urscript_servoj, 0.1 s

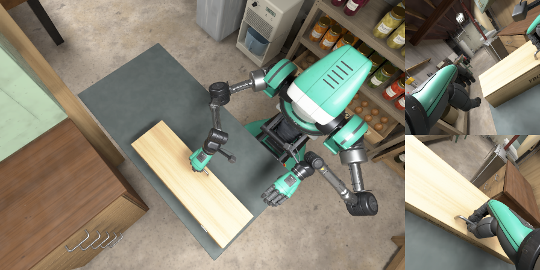R joints 97 30 -52 84 51 -95 39, 672 -140 116, -6 1 -100, 100 0 -6, 0, tips 15 41 124, 24 50 126, 5 48 124, -10 43 56, -22 42 51. L joints 99 52 -53 128 44 -89 59, 569 134 214, 47 -3 -88, -88 4 -47, 42, tips 14 -18 124, 21 -75 125, 4 -75 125, -13 -75 121, -28 -77 109. Torso joints 113. Base. Camera 914 44 1264, -29 -24 -93, -73 68 5
servoj([1.6925, 0.5176, -0.9097, 1.4605, 0.8972, -1.6660, 0.6885]) # right
rq_move(255) # right
set_thumb([0.015, 0.041, 0.124]) # right
set_index([0.024, 0.050, 0.126]) # right
set_middle([0.005, 0.048, 0.124]) # right
set_ring([-0.010, 0.043, 0.056]) # right
set_little([-0.022, 0.042, 0.051]) # right
servoj([1.7360, 0.9003, -0.9174, 2.2283, 0.7732, -1.5549, 1.0373]) # left
rq_move(144) # left
set_thumb([0.014, -0.018, 0.124]) # left
set_index([0.021, -0.075, 0.125]) # left
set_middle([0.004, -0.075, 0.125]) # left
set_ring([-0.013, -0.075, 0.121]) # left
set_little([-0.028, -0.077, 0.109]) # left
set_torso([0.113])
set_base([0.000, 0.000, 0.0000])

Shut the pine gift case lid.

servoj([1.6875, 0.5213, -0.9093, 1.4678, 0.8970, -1.6649, 0.6899]) # right
set_thumb([0.015, 0.053, 0.119]) # right
set_index([0.021, 0.040, 0.121]) # right
set_middle([0.005, 0.044, 0.121]) # right
set_ring([-0.011, 0.042, 0.056]) # right
set_little([-0.021, 0.041, 0.051]) # right
set_thumb([0.015, -0.018, 0.124]) # left
set_little([-0.027, -0.077, 0.109]) # left
set_base([0.000, 0.000, 0.0002])
